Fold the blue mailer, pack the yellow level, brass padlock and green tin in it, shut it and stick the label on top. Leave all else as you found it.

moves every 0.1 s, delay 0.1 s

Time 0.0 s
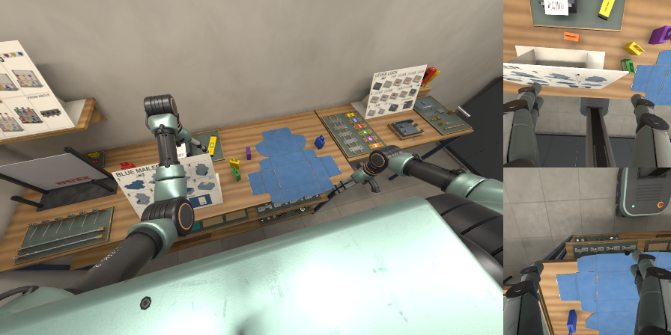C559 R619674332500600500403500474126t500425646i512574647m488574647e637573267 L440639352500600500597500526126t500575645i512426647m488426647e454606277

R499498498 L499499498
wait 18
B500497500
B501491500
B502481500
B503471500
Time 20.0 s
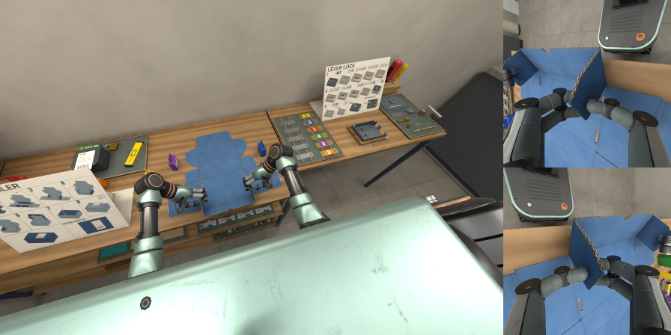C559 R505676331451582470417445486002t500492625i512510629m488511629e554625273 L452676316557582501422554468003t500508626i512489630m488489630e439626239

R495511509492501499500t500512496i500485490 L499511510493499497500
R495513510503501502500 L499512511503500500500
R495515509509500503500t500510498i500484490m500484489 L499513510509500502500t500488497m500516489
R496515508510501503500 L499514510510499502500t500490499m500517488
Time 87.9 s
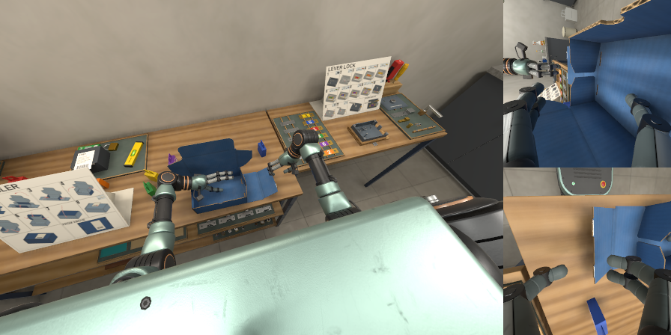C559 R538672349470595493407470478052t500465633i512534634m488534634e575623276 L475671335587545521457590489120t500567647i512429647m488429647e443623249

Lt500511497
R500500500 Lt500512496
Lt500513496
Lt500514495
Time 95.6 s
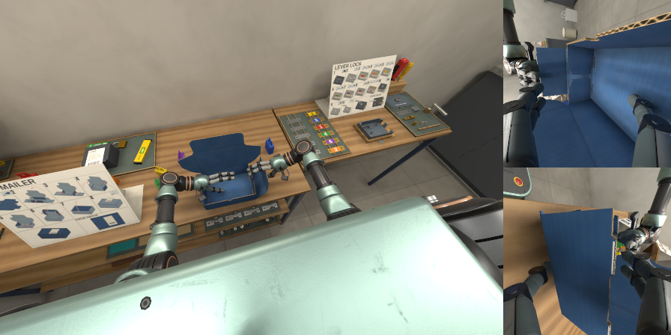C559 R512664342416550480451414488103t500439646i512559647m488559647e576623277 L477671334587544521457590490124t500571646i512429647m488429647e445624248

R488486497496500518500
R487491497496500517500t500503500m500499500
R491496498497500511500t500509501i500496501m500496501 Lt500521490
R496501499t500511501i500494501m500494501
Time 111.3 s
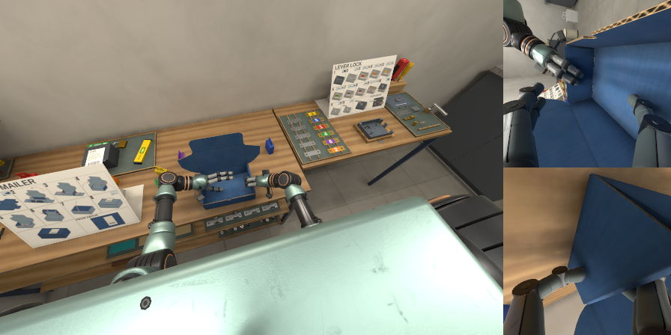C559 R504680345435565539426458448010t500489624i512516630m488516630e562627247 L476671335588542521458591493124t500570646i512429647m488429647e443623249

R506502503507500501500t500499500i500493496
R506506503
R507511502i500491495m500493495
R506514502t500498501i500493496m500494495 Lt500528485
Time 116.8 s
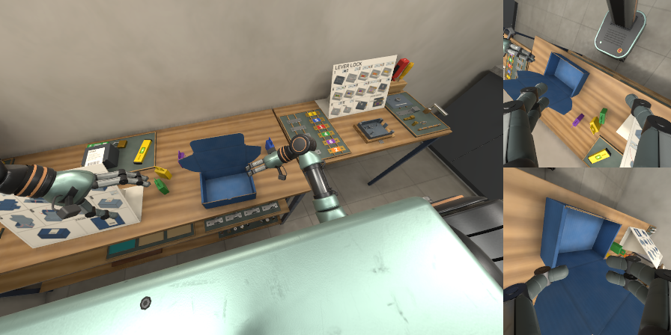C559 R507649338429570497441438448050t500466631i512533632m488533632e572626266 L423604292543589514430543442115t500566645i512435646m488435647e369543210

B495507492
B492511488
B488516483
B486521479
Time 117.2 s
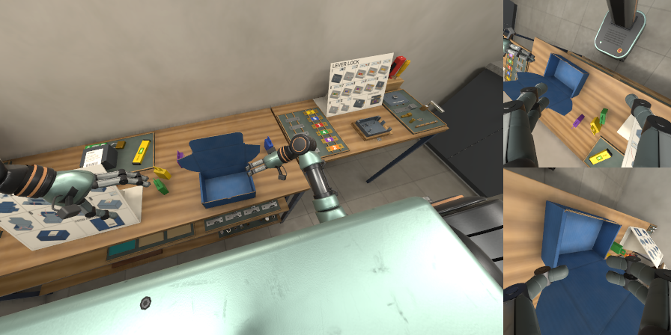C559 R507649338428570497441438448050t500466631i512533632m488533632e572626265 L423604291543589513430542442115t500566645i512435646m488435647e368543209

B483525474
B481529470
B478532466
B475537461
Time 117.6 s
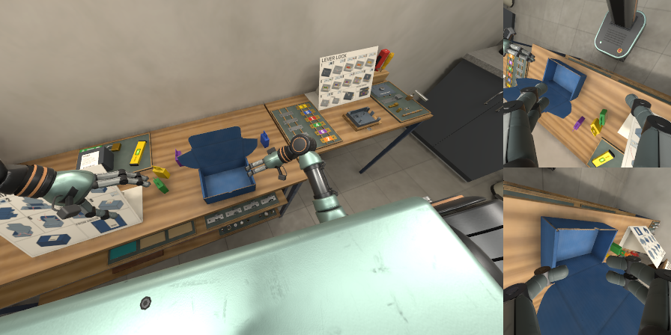C559 R507649338428570497441438448050t500466631i512533632m488533632e572626265 L423604292543589514430543442115t500566645i512435646m488435647e368543210

B473540458
B471544454
B469547451
B468550448
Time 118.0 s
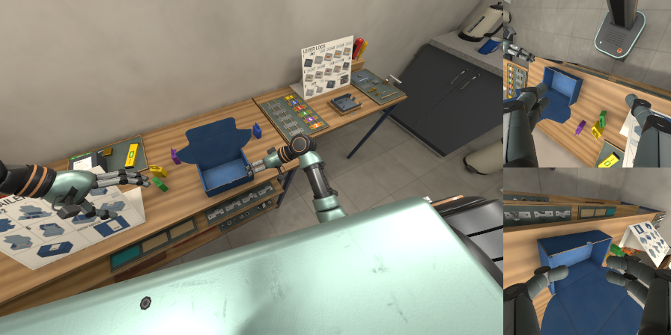C559 R507649338428570497441438448050t500466631i512533632m488533632e572626265 L423604292543589513430542442115t500566645i512435646m488435647e368543210

B467552445
B465555442
B463558439
B462559439
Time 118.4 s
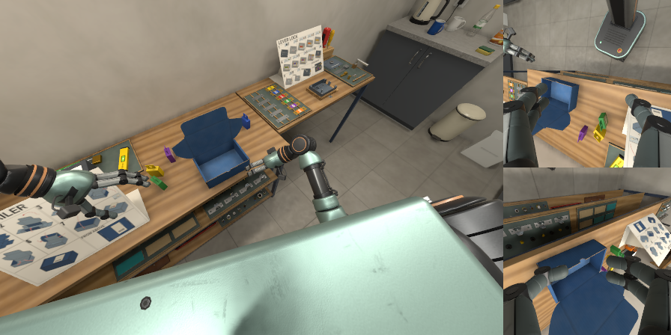C559 R507649338428570497441438448050t500466631i512533632m488533632e572626265 L423604292543589513430542442115t500566645i512435646m488435647e368543210

B461561437
B460563435
B460564434
B459565433
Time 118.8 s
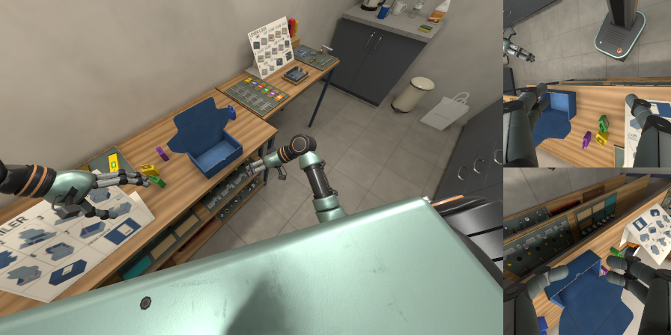C559 R507649338428570497441438448050t500466631i512533632m488533632e572626266 L423604292543589514430543442115t500566645i512435646m488435647e368543211

B459565433
B459566432
B459565432
B459565433
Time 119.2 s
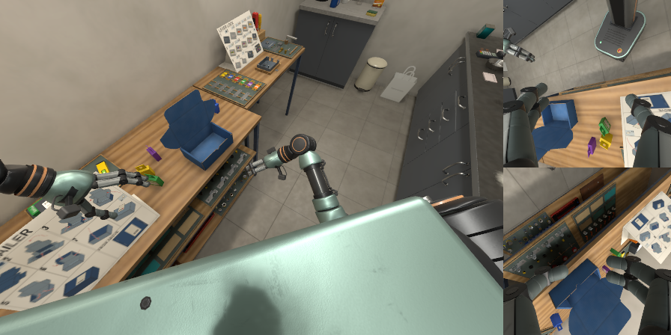C559 R507649338428570497441438448050t500466631i512533632m488533632e572626266 L423604292543589514430543442115t500566645i512435646m488435647e368543211

B459564433
R500499499 B461562436
B462561437
B463558440
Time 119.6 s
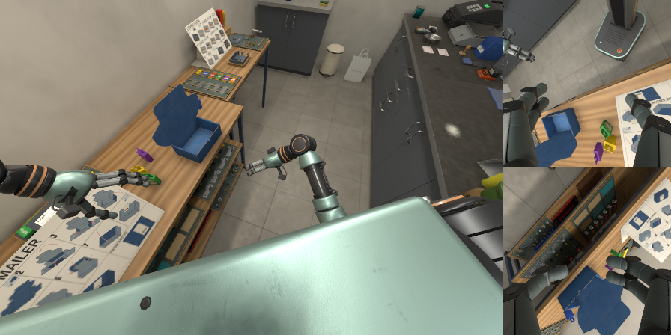C559 R507649338428570497441438448050t500466631i512533632m488533632e572626266 L423604292543589514430543442115t500566645i512435646m488435647e368543211

B463557440
B464555442
B466553445
B469548450
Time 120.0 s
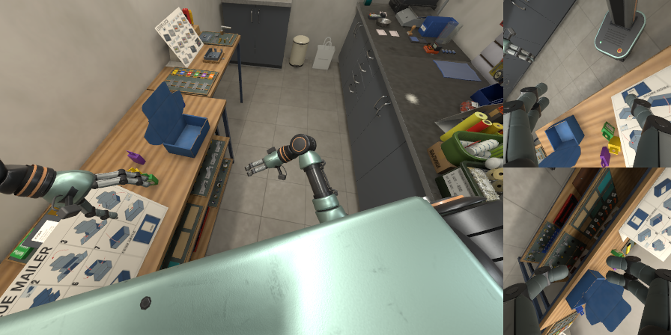C559 R507649338428570497441438448050t500466631i512533632m488533632e572626266 L423604292543589513430542442115t500566645i512435646m488435647e368543210

B470546452
B472542455
B473540458
B476536462
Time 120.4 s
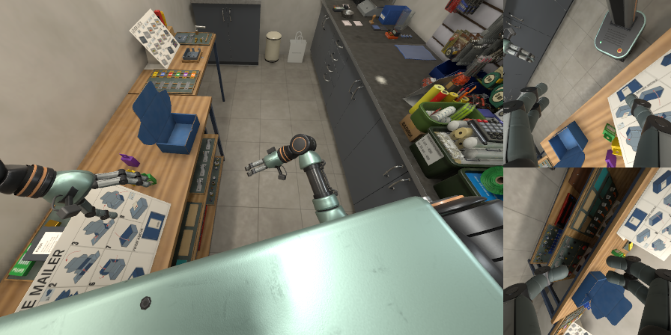C559 R507649338429570497441438448050t500466631i512533632m488533632e572626266 L423605292543589514430543442115t500566645i512435646m488435647e369543211

B479531467
B481528470
B484524475
B487519480
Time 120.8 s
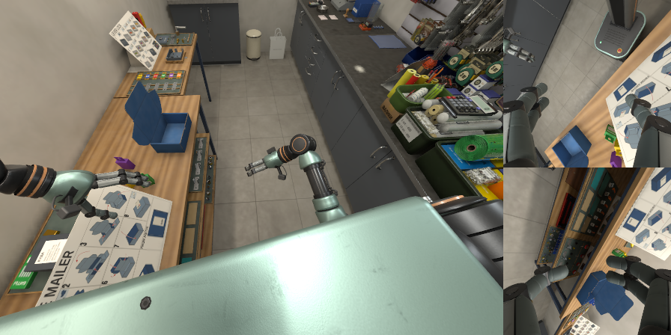C559 R507649338429570497441438448050t500466631i512533632m488533632e573626266 L423605292543589514430543442115t500566645i512435646m488435647e369543211

B490514484
B492510488
B495507493
hold
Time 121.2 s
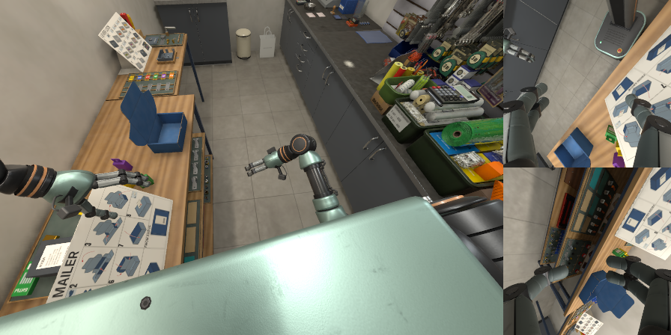C559 R508649338429570497441438448050t500466631i512533632m488533632e573626266 L423605292543589514430543442115t500566645i512435646m488435647e369543211

hold
hold
hold
hold
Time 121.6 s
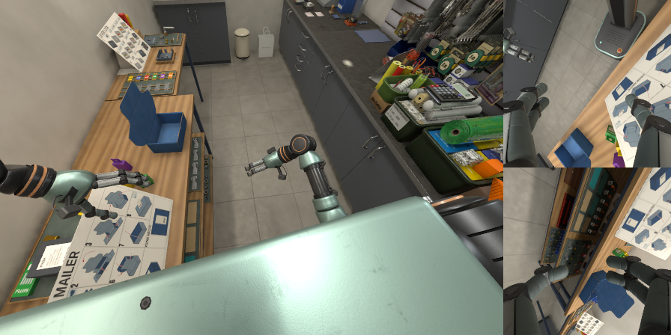C559 R507649338429570497441438448050t500466631i512533632m488533632e572626266 L423605292543589514430543442115t500566645i512435646m488435647e369543210

hold
hold
hold
hold
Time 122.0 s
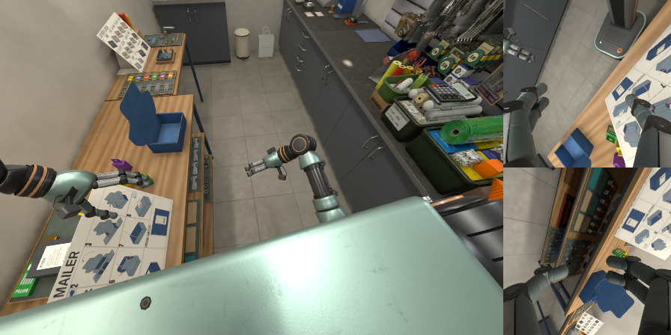C559 R507649338429570497441438448050t500466631i512533632m488533632e572626266 L423604292543589514430543442115t500566645i512435646m488435647e369543210

hold
Lt500502500i500498500m500498500
Lt500505500i500495500m500495500
Lt500507500i500493500m500493500
Lt500506500i500494500m500494500
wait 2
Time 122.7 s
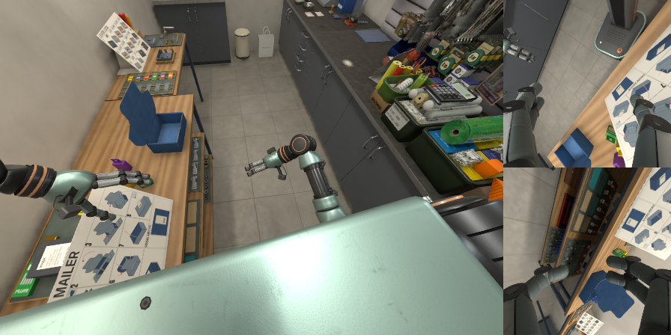C559 R507649338429570497441438448050t500466631i512533632m488533632e572626266 L423605292543589514430543442126t500575645i512426646m488426646e369543210

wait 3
L498499500500499501500
L492499505501496502500e500502500
L483498510501493503500e500507498
L474497515501490503500e499509498
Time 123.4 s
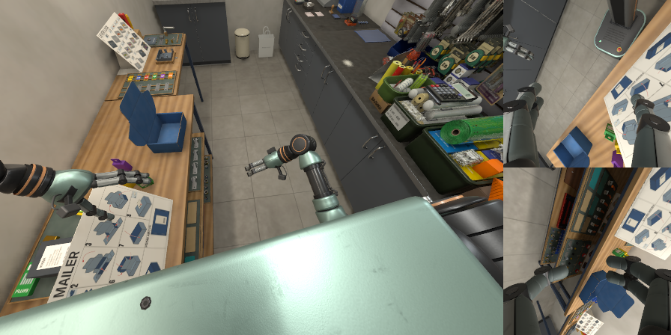C559 R507649338429570497441438448050t500466631i512533632m488533632e572626266 L421605293542590515431542441126t500575645i512426646m488426646e369543210

L464497519502486505500e499508499
L457496521502483506500e500510498
Re500499501 L448495522502480506500e500513500
Re500499501 L440495522502476506500e500516500
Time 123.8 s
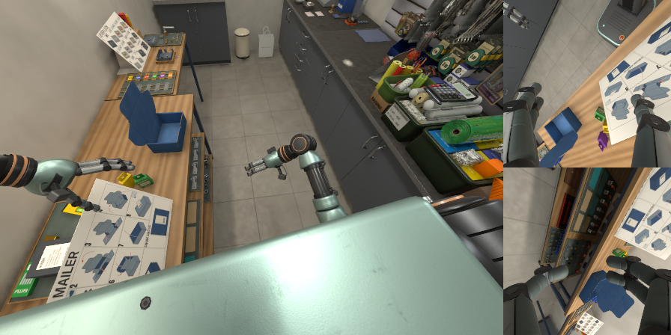C559 R507649338429570497441438448050t500466631i512533632m488533632e572626266 L406603301532592524441539429126t500575645i512426646m488426646e369547210

L433494520502472507500e502516501
L427494515501469506500e501519503
L424495510501467505500
L422497503500465504500
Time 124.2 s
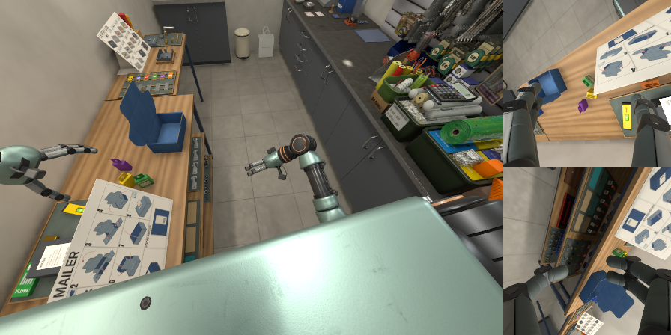C559 R507649338429570497441438448050t500466631i512533632m488533632e572626266 L378602310513593535470537412126t500575645i512426646m488426646e369554210

L420499496500463503500
L421503488499461502500
L426508481498460500500
L433512474497459499500
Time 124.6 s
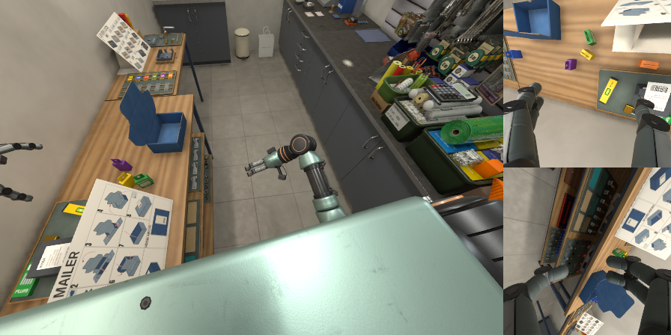C559 R507649338429570497441438448050t500466631i512533632m488533632e572626266 L344602309492593535517536408126t500575645i512426646m488426646e370562213

L441517469496459498500
L451521467495461497500
L460524465494462496500
L470526465493465495500
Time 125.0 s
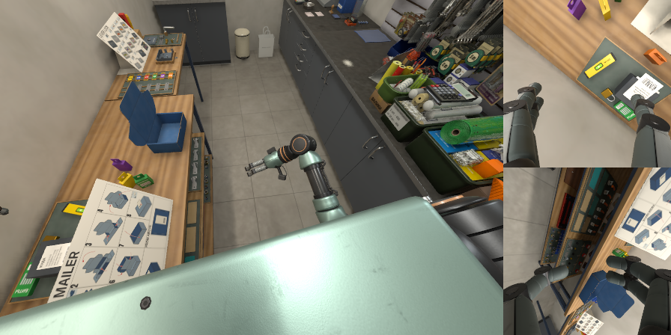C559 R508649338429570497441438448050t500466631i512533632m488533632e573626266 L318609297480596521566529431126t500575645i512426646m488426646e371570219

L479527466492467495500
L487528468491469495500
L494526471491472495500
L499523474491476496500
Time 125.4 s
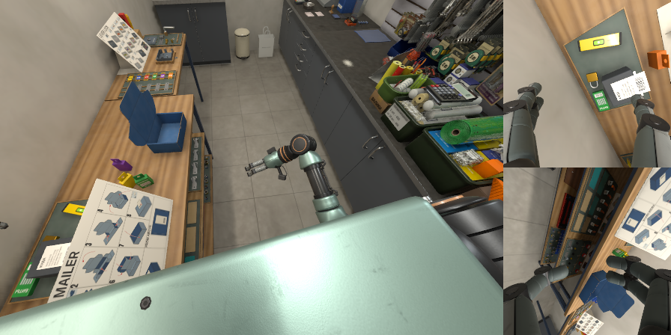C559 R508649338429570497441438448050t500466631i512533632m488533632e573626266 L307621283483598501593517468126t500575645i512426646m488426646e373575226

L502520478492480496500
L505517482493483497500
L506514485494486497500
L506510489495490498500
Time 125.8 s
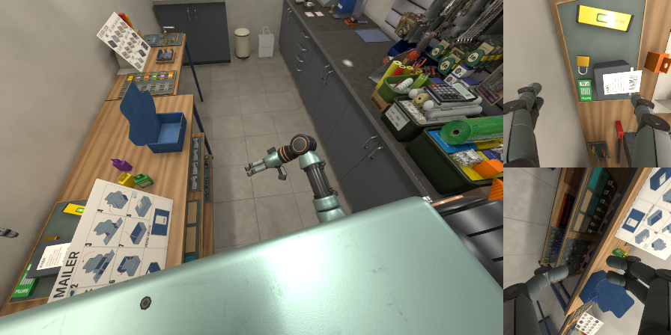C559 R508649338429570497441438448050t500466631i512533632m488533632e573626265 L307631273491599485600508497126t500575645i512426646m488426646e375578232

L505506492496493499500
L504502495498496499500
hold
hold
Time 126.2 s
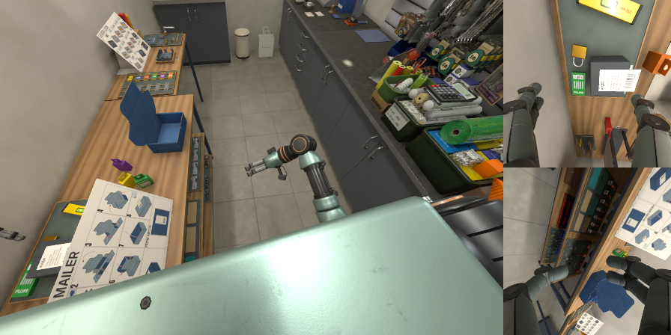C559 R508649338429570497441438448050t500466631i512533632m488533632e573626265 L309634270496598479599506508126t500575645i512426646m488426646e375579234

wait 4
L502498500
hold
hold
hold
R501502499 L501501499
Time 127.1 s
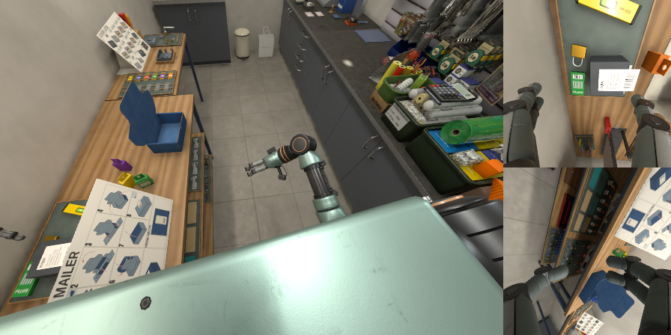C559 R508649338429570497441438448050t500466631i512533632m488533632e573626266 L309634270496598479600506508126t500575645i512426646m488426646e375579235

R501508499e499509501 L501508499e500509502
R501517499e499518501 L502516499e500518502
R501523499e499523500 L502522499e501524501
R501526500e499522500 L501525499e501524502
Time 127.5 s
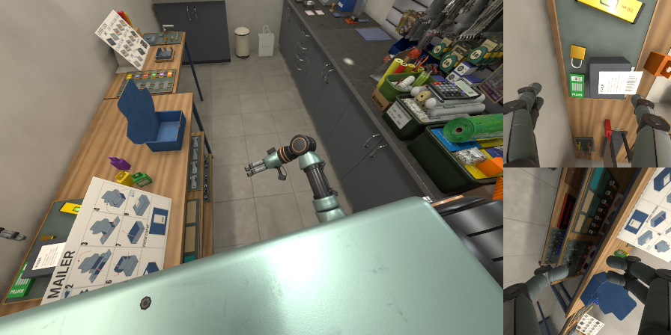C559 R507650338429570497441438448050t500466631i512533632m488533632e572625265 L309635270496598479600505508126t500575645i512426646m488426646e375578235

R502525500e499522500 L501524499e501523502
R502522499e500522500 L502521499e501522502
R502520499e500522501 L502519499e500522501
R501516499e499521502 L501516499e500521501
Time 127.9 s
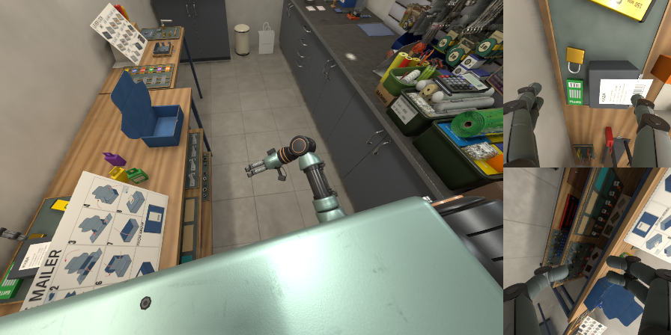C559 R508651338428570497441438448050t500466631i512533632m488533632e572625265 L309636270496598479600505508126t500575645i512426646m488426646e376579235

R501510499e499518502 L501510499e499516501
hold
hold
hold
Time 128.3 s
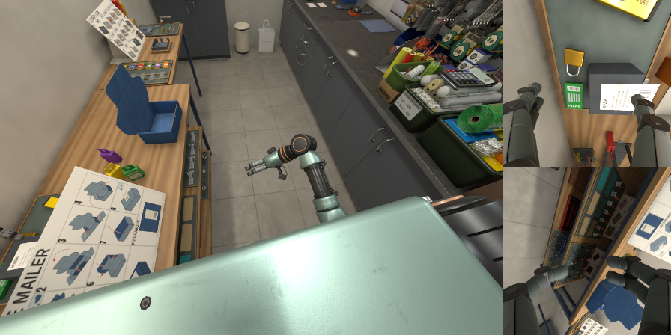C559 R508649338429570497441438448050t500466631i512533632m488533632e573626265 L309634270496598479600506508126t500575645i512426646m488426646e375579235

hold
L502499499
L501499497t500498501i500502501m500502501
L499500491t500492503i500507502m500506502
L498500487499500501500t500496500i500503500m500503500
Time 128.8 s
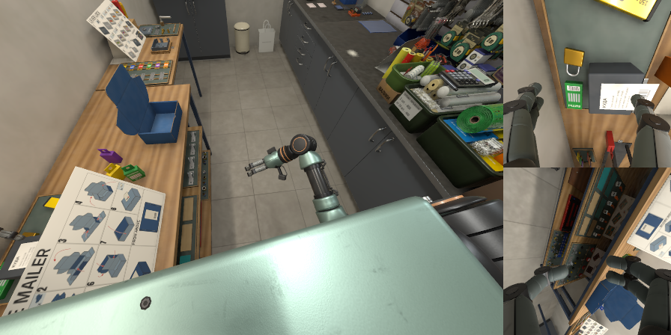C559 R508649338429570497441438448050t500466631i512533632m488533632e573626265 L309634270496598479600506508126t500575646i512426646m488426647e375579234

L497500486t500495501i500504501m500504501
L497500486t500502498i500500499m500500499
R501500500 L497501486t500498499i500503499m500503499
L498501486
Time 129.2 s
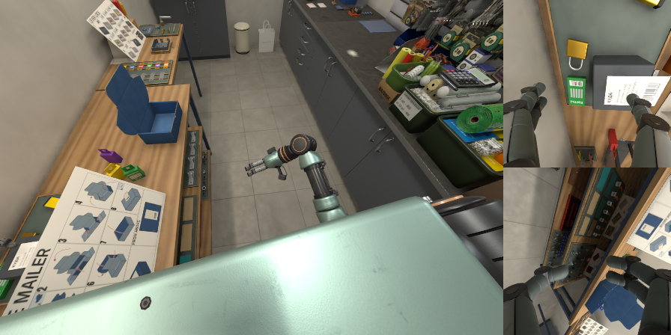C559 R508649338429570497441438448050t500466631i512533632m488533632e573626266 L307635264495597478599506508121t500569647i512431647m488431648e374578230

L498501485t500496499i500504499m500503499
L498500486500500501500t500497500i500505500m500504500
L498500486t500497500m500505500
L498501486t500497500i500505500m500505500
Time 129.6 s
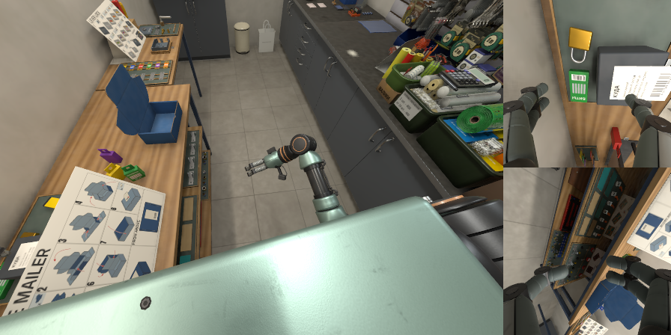C559 R508649338429570497441438448050t500466631i512533632m488533632e573626266 L306636259495597478599507508113t500566646i512436646m488435647e374577225

L498502487t500497500m500505500
L498502487t500497500i500505500m500505500
L499503487t500497500m500504500
L498502487t500497500i500505500m500505500
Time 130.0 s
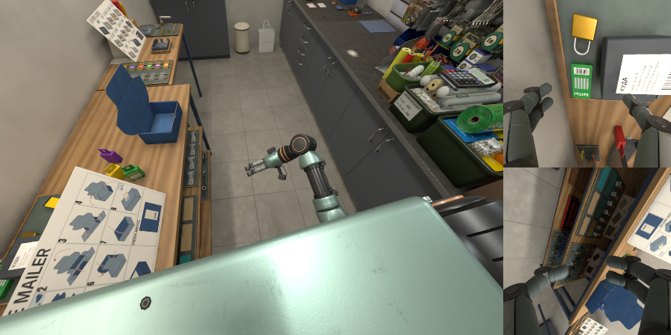C559 R508649338429570497441438448050t500466631i512533632m488533632e573626266 L304637254495597478599507508103t500562646i512441646m488441647e373575221

L499502488t500497500
L499503488t500497500i500505500m500505500
L499503487t500496500i500504500m500504500
L499503487t500491500i500505500m500505500
